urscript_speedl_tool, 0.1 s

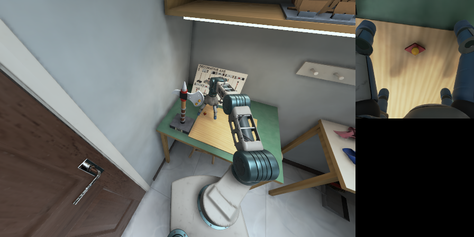R 253 711 687, 0 100 0, 89 0 45, 160, tips 0 -93 158, 94 0 157, 0 94 158, -94 0 157. Base. Camera 772, 0 77 64, 100 0 0

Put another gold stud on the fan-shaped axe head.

speedl(in_tool([0.000, 0.000, 0.000, 0.00, 0.00, 0.00]), a=5)
rq_move(23)
set_thumb([0.000, 0.062, 0.001])
set_index([-0.062, 0.000, 0.004])
set_middle([0.000, -0.062, 0.000])
set_ring([0.062, 0.000, 0.004])
set_base([0.000, 0.000, 0.00])
